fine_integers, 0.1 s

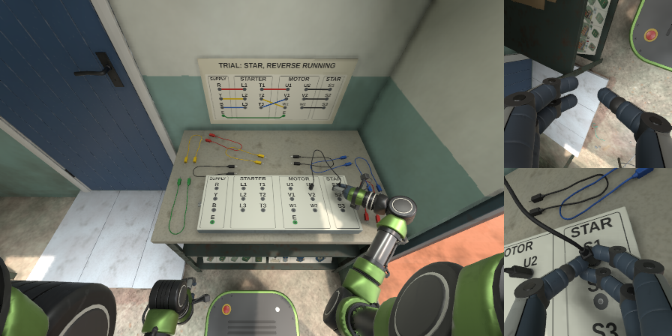R 538 -357 846, 72 16 -68, -5 -96 -27, 0, tips 0 -8 144, 12 12 146, -12 -4 142. L 191 222 697, 43 6 -90, -88 -16 -44, 22, tips 0 20 146, 12 -19 146, -12 -19 147. Base. Head 0 53. Camera 103 1 1551, 61 0 -80, 0 -100 0
53821,-35721,84596,-26702,2252,-11235,0,0,-831,14368,1151,1226,14587,-1151,-387,14172,19057,22216,69685,-21237,17805,-4235,2171,0,1964,14571,1152,-1919,14632,-1151,-1915,14656,0,0,0,-3,9205

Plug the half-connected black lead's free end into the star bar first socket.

53979,-35614,83203,-26751,2307,-11088,0,0,1769,12768,1151,-1774,12887,-1151,-1787,13272,19085,22198,69690,-21234,17805,-4228,2190,0,1934,14492,1152,-1923,14609,-1152,-1892,14648,3,-2,-1,-5,9206
